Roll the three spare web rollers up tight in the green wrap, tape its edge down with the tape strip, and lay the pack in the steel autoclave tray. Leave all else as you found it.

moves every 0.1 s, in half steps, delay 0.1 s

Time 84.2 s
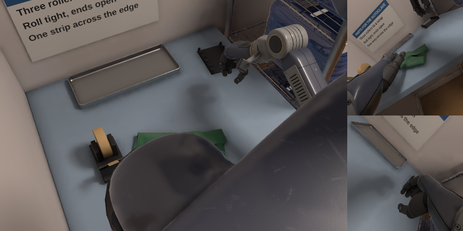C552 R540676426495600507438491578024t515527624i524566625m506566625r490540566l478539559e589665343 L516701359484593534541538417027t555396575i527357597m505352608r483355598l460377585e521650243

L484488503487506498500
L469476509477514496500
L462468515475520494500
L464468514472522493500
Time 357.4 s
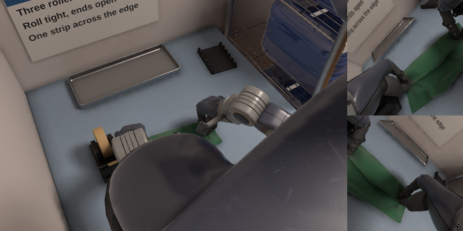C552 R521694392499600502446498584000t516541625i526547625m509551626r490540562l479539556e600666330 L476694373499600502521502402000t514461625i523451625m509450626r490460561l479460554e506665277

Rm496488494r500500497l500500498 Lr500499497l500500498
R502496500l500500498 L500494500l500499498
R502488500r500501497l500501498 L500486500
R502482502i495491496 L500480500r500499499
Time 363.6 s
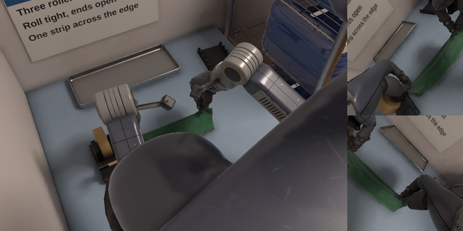C552 R518679399506599491441510580000t514550623i524546624m504551627r490543556l478542551e588665346 L473679379501599489515489402000t514461625i523451625m508450626r490457556l478458551e495665297

R512516476511504506500 L512514476513498502500
R513518471512504508500 L515516471515496504500
R512518474512504508500 L513516471513494504500
R509524480509502505500 L512522478509496503500
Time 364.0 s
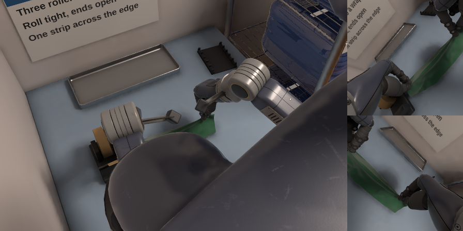C552 R520682394501600498443502582000t514550623i524546624m504551627r490543556l478542551e593666339 L475682375500600498517498401000t514461625i523451625m508450626r490457556l478458551e500666288

R506526485505500503500 L511526484506500501500
R503528491 L508528488
R501528496502500502500 L505528491502500500500
R502528500 L503526493
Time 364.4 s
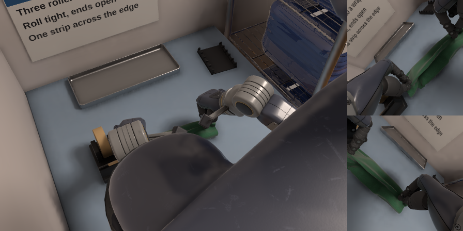C552 R521689392499600502443498582000t514550623i524546624m504551627r490543556l478542551e599666331 L477689372499600502518502402000t514461625i523451625m508450626r490457556l478458551e506666277

R500524502 L501524496m497510494
R500514502 L502516498t503482493i499506497m498505496r500501502l500501501
R500506500 L502506498t502498498i501494501m499494499r500502507l501501503
L503500495t501508499i501486501m500487500r500502506l501502507
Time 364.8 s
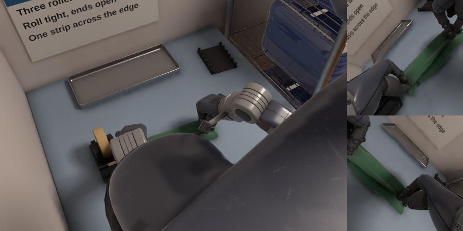C552 R521693393498600502443497582000t514550623i524546624m504551627r490543556l478542551e600666330 L477692371499600502518502402000t514461625i523452625m507449625r490458557l478459551e507665276

R502502498 L503498493t502510499i501483500m499486500l500501505
R502502498 L503498493t501511500i500486499m499490501r500500502l500501503
R502502500 L503498493t500502500i500497499m499500500r500500502l500500502
L503492495502500500500t500506500i500494500m500494500r500500502
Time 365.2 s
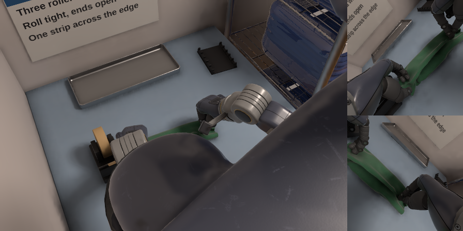C552 R521693393498600502443497582000t514550623i524546624m504551627r490543556l478542551e600666330 L478692370499600502518502402020t515471624i523435625m506436625r490460563l478461557e508665275

L502486498504500501500t500507500i500493500m500493500r500500502l500500502
L500480498506500501500r500500502
L500478498506500501500
L500486498504500501500
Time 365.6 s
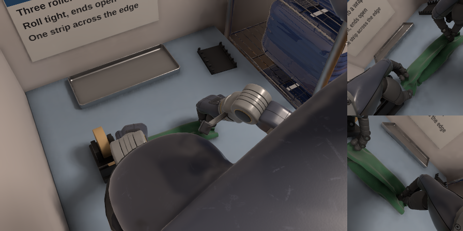C552 R521693393498600502443497582000t514550623i524546624m504551627r490543556l478542551e600666330 L478689370499600505518506402033t515477624i523429625m506429625r490460565l478461559e508665274

L502494500
L502498500
hold
Lt500497500i500503500m500503500
L498504502500498500500t500495499i500502499m500502499l501500500
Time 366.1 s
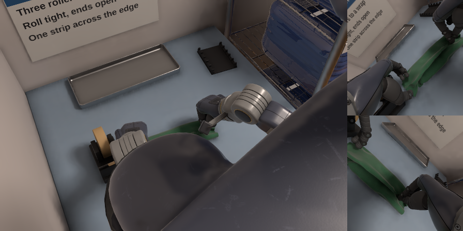C552 R521693393498600502443497582000t514550623i524546624m504551627r490543556l478542551e600666330 L478688370498600507518507402033t515477624i523429625m506429625r490460566l478461559e508665274

L495510509498494500500t500498500i500503500m500502500
L496512511498492500500t500494499i500502500m500503499
L498512511498494500500t500501501i500501501m500501501
L499514504t500495499i500502499m500503499
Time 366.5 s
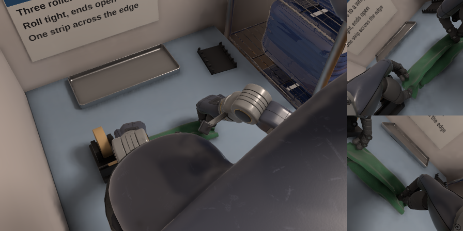C552 R521693393498600502443497582000t514550623i524546624m504551627r490543556l478542551e600666330 L476690372498600505522505403025t515472624i523432625m506433625r490460566l479461559e507665275

L500516500500498500500t500503501i501500500m500499501
L500518498i500499500m500499500
L502518500t500499501i500502501m500503501
L500510502t500495500i500504500m500505500
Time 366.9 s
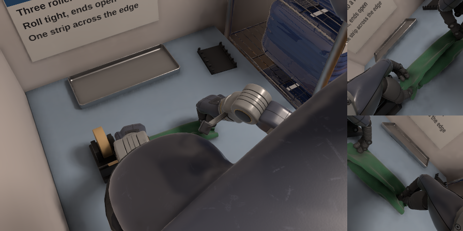C552 R521693393498600502443497582000t514550623i524546624m504551627r490543556l478542551e600666330 L476694373498600505523505403027t515474624i524432625m506432625r490460566l479461559e507665275

L501502504i500504500m500505500
L501502504t500495500i500505500m500506500
L501502504t500496500i500504500m500505500
L499502504t500496500i500504500m500505500
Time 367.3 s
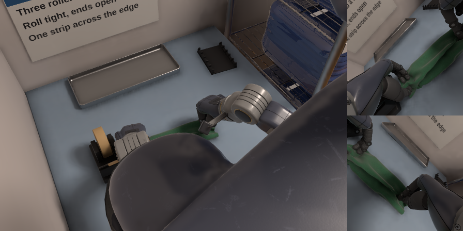C552 R521693393498600502443497582000t514550623i524546624m504551627r490543556l478542551e600666330 L476694374498600505523505403014t515468624i524438625m506439626r490460566l479461559e507665275

L501502504t500495500i500505500m500506500
L501502504t500495500m500505500
L499502504t500495500i500504500m500506500
L499502504t500494500i500504500m500506500
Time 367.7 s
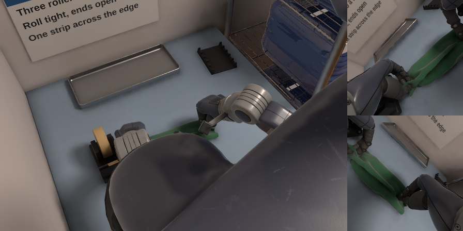C552 R521693393498600502443497582000t514550623i524546624m504551627r490543556l478542551e600666330 L476694375498600505523506403004t515464625i524444625m506445626r490460566l479461559e506665277

L501502504t500493499i500504500m500506499
Lt500493499i500505500m500506499
Lt500496499i500505500
Li500506499m499502499
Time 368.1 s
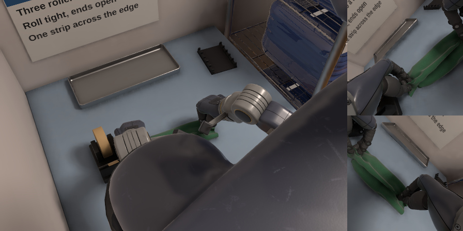C552 R521693393498600502443497582000t514550623i524546624m504551627r490543556l478542551e600666330 L475694376498600505523506403001t515464626i524447626m507449626r490460566l479461559e506666278

Lt500489497i499503499m499505498
L502504498t501480494i498506497m499508496r500500498l500500498
Lt502473490i497509496m499512494r500500497
L502500498t503470489i497510496m498513493l501500497
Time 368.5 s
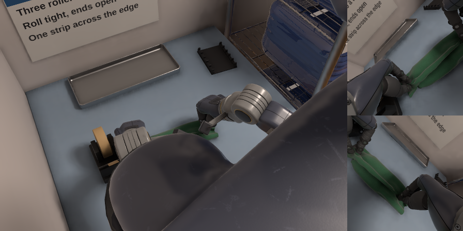C552 R521693393498600502443497582000t514550623i524546624m504551627r490543556l478542551e600666330 L476694376498600505523506403000t515464626i524451625m507450626r490460565l479461558e506666278

L502496498m497513493r500500497
L502494498t503470489i497509496r500500497l501499498
L501492496m497514493l500500498
L499492496r500500497l500500498
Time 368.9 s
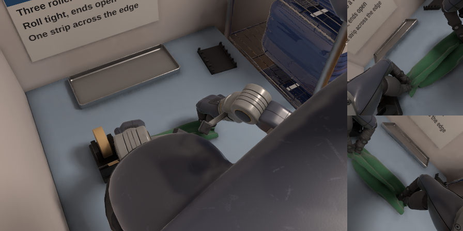C552 R521693393498600502443497582000t514550623i524546624m504551627r490543556l478542551e600666330 L476693376498600505523505403000t514463626i524452625m505451626r490460561l479460555e506666278

L500496498l500500498
R500500498 Lt503470489r500499497l500499498
Ll500499498
hold
Lr500499499l500499499
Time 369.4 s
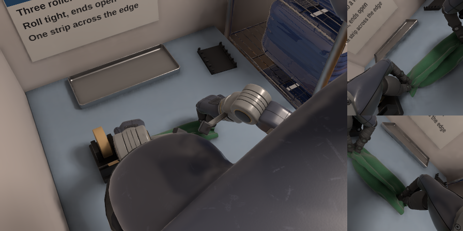C552 R521694393498600502443497582000t514550623i524546624m504551627r490543556l478542551e600666330 L476693376498600505523505403000t515463626i524452625m507451627r490459557l479459552e505666278

Lt503469488l500499499
Lr499499499
Lr499499499
hold
Lr500499499
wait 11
R502488500498500498500 L500490498498504498500
R502478502498498498500 L500480498494508499500
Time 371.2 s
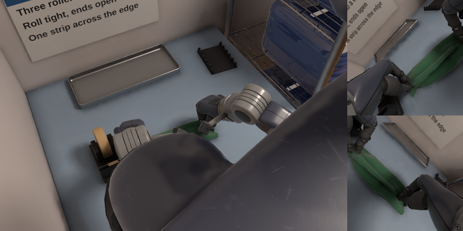C552 R521693393499600502443498582000t514550623i524546624m504551627r490543556l478542551e600666330 L476693376498600504523505403000t515463626i524452625m507451627r490457556l478458551e505666278

R500474502498498498500 L500476500494510499500
R499476504498498498500 L500478500493508497500
R497476507496498499500 L498476500494504499500
R497476509495500497500 L496476503494502499500
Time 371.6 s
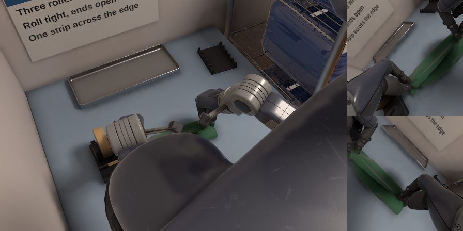C552 R521688393500600500442500581000t514550623i524546624m504551627r490543556l478542551e598666333 L475688376500600500517500401000t515463626i524452625m507451627r490457556l478458551e503666283

R497476509495500497500 L497478505494502499500
R496478511495500497500 L497478507494500499500
R496478511495500497500 L497476507494500499500
R497480509495500497500 L499478504494500499500
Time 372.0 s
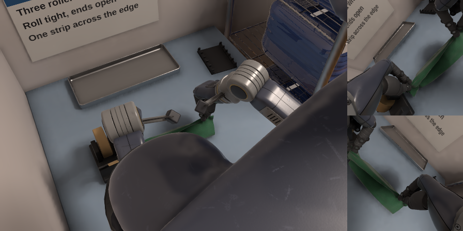C552 R520683396502600496442505581000t514550623i524546624m504551627r490543556l478542551e594666339 L474683377500600495516495401000t515463626i524452625m507451627r490457556l478458551e500666288

R499488504 L500486502
R500494500498500498500
R502498498
hold
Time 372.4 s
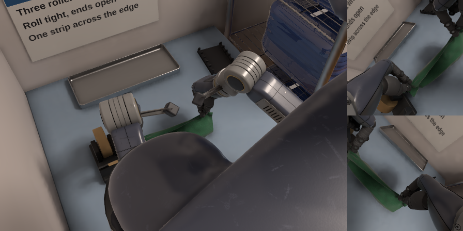C552 R519681397504600494442507581000t514550623i524546624m504551627r490543556l478542551e591665343 L474681378501600493516493402000t515463626i524452625m507451627r490457556l478458551e498666292

hold
hold
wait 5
R501498506490494491500 L501498506487506498500
R498498513481490483500 L502498514473512498500
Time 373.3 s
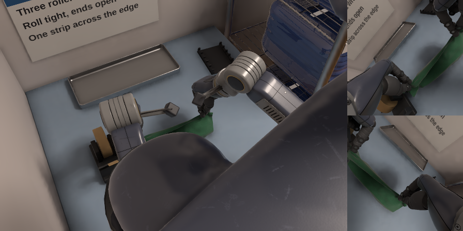C552 R519681397504600494442507581000t514550623i524546624m504551627r490543556l478542551e591665343 L474681378501600493516493402000t515463626i524452625m507451627r490457556l478458551e498666292

R497498517477488482500 L501498518469514497500
R498500514477486482500 L501498516471512497500
R498500513481488485500 L500500514477510498500
R498502513488492490500 L500504514484508499500
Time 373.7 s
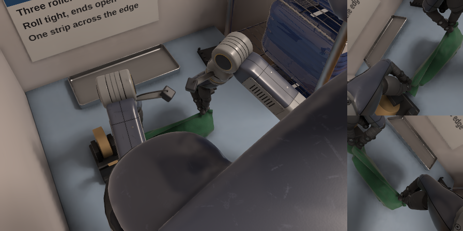C552 R519681400519596479437528573000t514550622i524546624m504551627r490543556l478542551e583662354 L474681381501596472507472404000t515463626i524452625m507451627r490457556l478458551e491663306

R498506514493494495500 L498506514490508500500
R497510517496494499500 L497508517496506501500
R495514519498494498500 L495512519498504500500
R493512519500496498500 L495512519498504500500
